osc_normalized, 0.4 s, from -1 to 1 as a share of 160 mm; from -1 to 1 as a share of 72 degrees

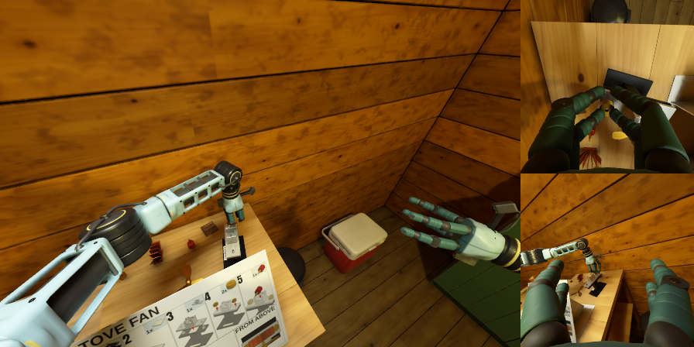R 437 -328 370, 60 80 -7, 73 -58 -37, 112, tips 19 -66 131, 19 66 131, -19 66 131, -19 -66 131. L 579 135 134, 0 0 -100, -86 -52 1, 6, tips 19 11 132, 19 -11 131, -19 -11 131, -19 11 131. Base. Camera 138 4 713, 78 5 -62, 7 -100 0

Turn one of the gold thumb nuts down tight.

[0.003, -0.001, -0.001, 0.000, 0.000, 0.000, -1.00, 0.000, 0.000, 0.000, 0.000, 0.000, 0.000, 0.000, 0.000, 0.000, 0.000, 0.000, 0.000, 0.044, 0.046, 0.054, 0.006, -0.004, 0.419, 0.89, 0.000, 0.000, 0.000, 0.000, 0.000, 0.000, 0.000, -0.007, 0.003, 0.000, 0.000, 0.000, 0.000, 0.000, 0.000]
